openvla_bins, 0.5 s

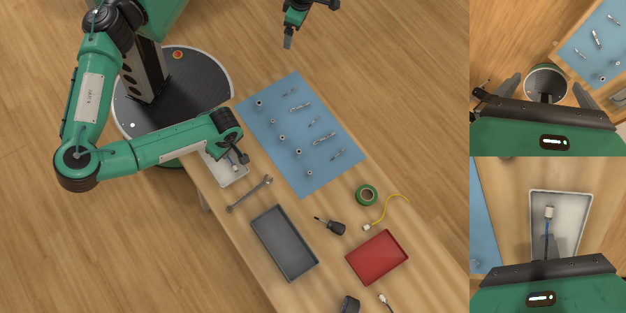R -29 -8 1327, 0 36 93, -69 68 -26, 4. L 182 -380 1314, 0 36 93, -44 84 -32, 110. Base. Camera 1248, 0 -36 -93

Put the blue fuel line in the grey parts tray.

133 113 63 129 129 130 0 128 128 128 128 128 128 255 128 128 128
